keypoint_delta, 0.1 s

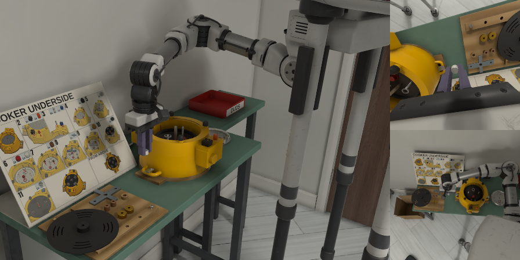R -122 544 1076, 0 100 0, -55 0 -83, 16. Base. Camera 1447, 2 41 91, 100 -4 0

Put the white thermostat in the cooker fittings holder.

R488537454490500485507499512 B500500500
